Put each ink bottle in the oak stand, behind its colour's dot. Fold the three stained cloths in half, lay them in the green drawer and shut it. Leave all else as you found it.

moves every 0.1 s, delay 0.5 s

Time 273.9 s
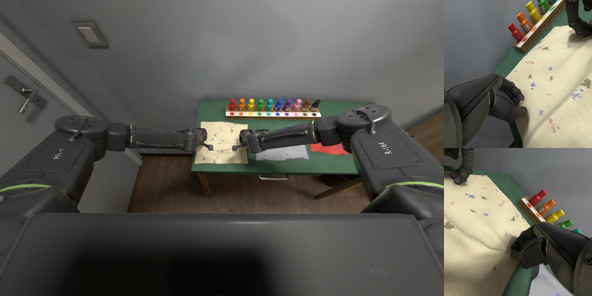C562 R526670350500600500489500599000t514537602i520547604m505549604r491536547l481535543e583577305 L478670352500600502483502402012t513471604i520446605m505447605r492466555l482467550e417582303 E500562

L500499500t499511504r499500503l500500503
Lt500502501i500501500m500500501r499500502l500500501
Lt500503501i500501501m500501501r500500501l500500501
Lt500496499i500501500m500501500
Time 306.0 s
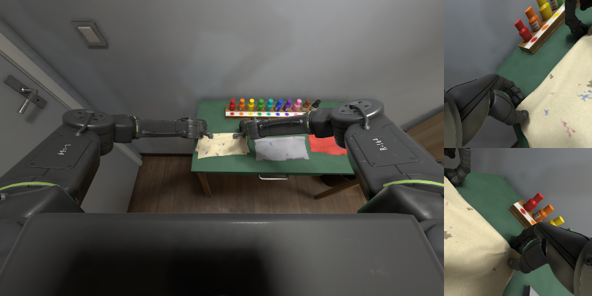C562 R527668363500600501487499599023t512522604i520557605m505557605r492534555l482533550e578575307 L477668363500600500484500401023t512478605i520443605m506443606r492466556l482467550e421580306 E500562

R500494498501500500500 L500493499502500500500
R499489496503500500500e505495500 L500489498504500500500
R500487492505500501500e509496498 L500487496505500499500
R499489486507500501500e511499496 L501489495506500499500
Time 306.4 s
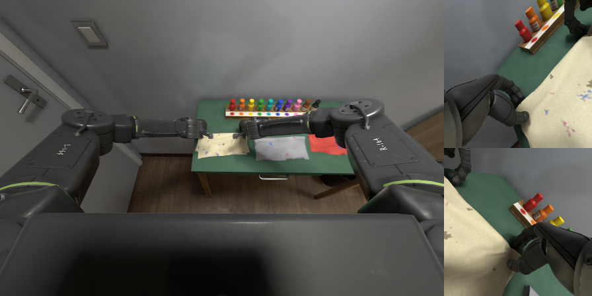C562 R527668363500600501487499599027t512519604i520559606m505559605r492534555l482533550e579575307 L477668363500600500484500401028t512481604i520441605m506440606r492466556l482467550e421580306 E500562

R498493480507500501500 L501493494507500499500
R497497476507500501500 L502497493507500499500
R497499474507500501500 L501500493507500499500e497506495
R497500474507500501500 L501501493506500499500
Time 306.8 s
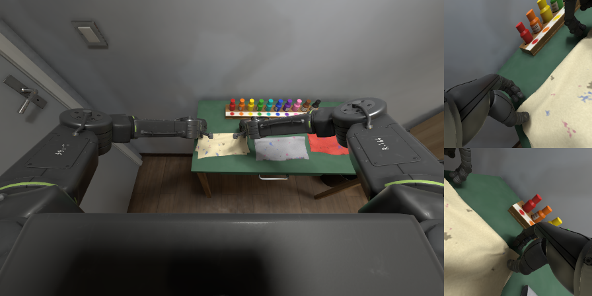C562 R527666362500600502487498599027t512519604i520559606m505560606r492534555l482533550e581574307 L477666363500600503484503401028t512481604i520440605m506440606r492466556l482467550e419580305 E500562

R498502479505500501500 L502502494505500499500
R498504485504500501500 L501503495504500499500
R499506491 L501504497
R499507495 L500506497
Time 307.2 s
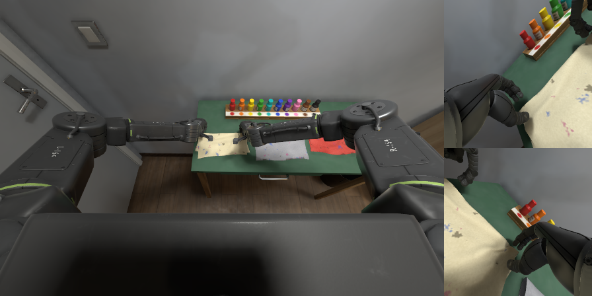C562 R526663356499599511488489599027t512519604i520559606m505560606r492534555l482533550e585576304 L478664362501599511484511402028t512481604i520440605m506440606r492466556l482467550e417581304 E500562

R500508498 L500507499
R500508499 L500508499
R500507499 L500507499
R500506499 L500507499
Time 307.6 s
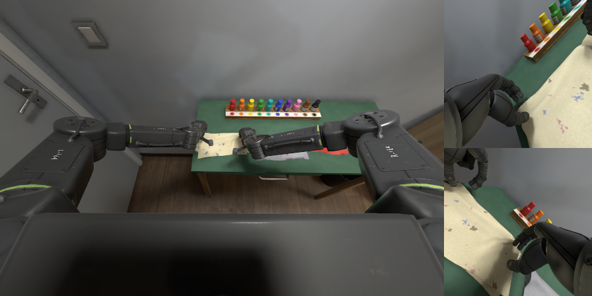C562 R525664350498598517488483598027t512519604i520559606m505560606r492534555l482533550e587580302 L478665360503599517485517403028t512481604i520440605m506440606r492466556l482467550e416584302 E500562

R500504499
L500502499
hold
hold
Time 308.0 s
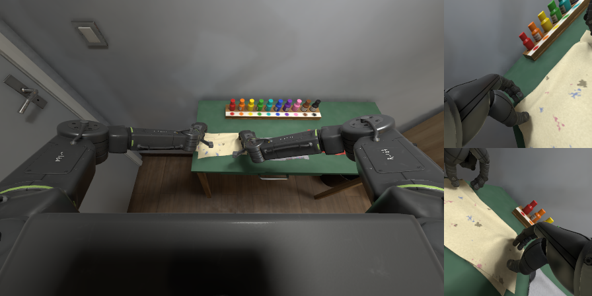C562 R525667349498598518488482598027t512519604i520559606m505560606r492534555l482533550e586582301 L478667360503598517485517403028t512481604i520440605m506440606r492466556l482467550e417585302 E500562

hold
R499501498t501499501 L499501501t501501500m499501499
R499501497 L499501503
R498501496 L498501505
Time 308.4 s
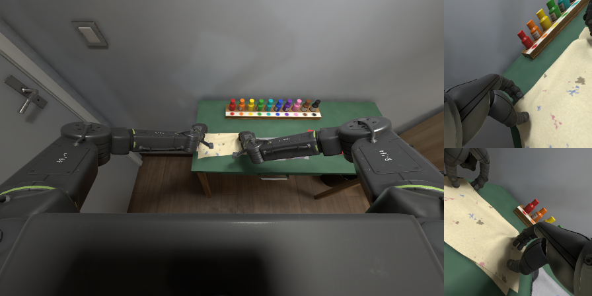C562 R525669349498598518488482598027t512520604i520559606m505560606r492534555l482533550e586582301 L478669360503598517485517403028t512481604i520440605m506440606r492466556l482467550e418586302 E500562

R497501496t502497500 L498501506
R497501496 L497501506t501498500
R497501496t502495501 L498501506t500490499i499504500m500503500r500500499
R497500496t502495501 L498501506t500483496i499507498m500506498r500500497l501500498
R497500496t502494501 L498501506t499499500i500499500m501499501r500500501l501500500
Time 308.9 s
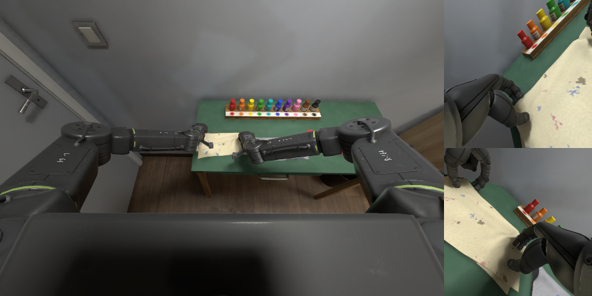C562 R525669349498598518488482598025t511522604i520559606m505560606r492534555l482533550e585583301 L478669361503599517485517403030t513483604i520440605m505441605r492466556l482467550e418586302 E500562

R497500496e496499503 L498500505r500500501
R497501495t503494501 L498499504m500496501l500500501
R497501495t503494501 L498499503t499506501
R497501495t503494501 L498500504t499506501
